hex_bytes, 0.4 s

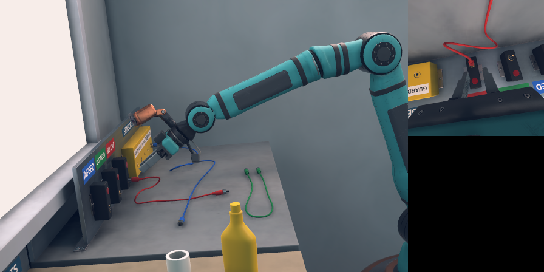R -219 406 1496, -81 59 -5, 6 0 -100, 31. Camera 507, -2 22 98, 100 10 0

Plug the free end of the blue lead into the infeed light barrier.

8A2A3C76852D83E5E2B83
